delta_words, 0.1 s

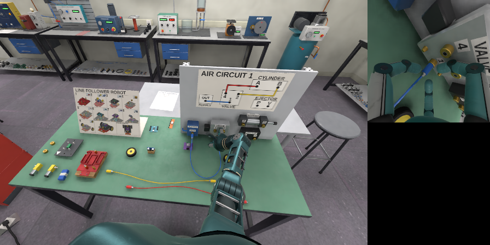R 214 717 555, 8 67 74, 89 -38 25, 36, tips 0 -26 137, 23 13 137, -22 13 137. Base. Head 41 46. Camera 772, 0 72 70, 100 0 0

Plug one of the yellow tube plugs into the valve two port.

R left 2 up 10 near 21 tipaway 0 open 1t500499500i499500500m499500500 B500500500
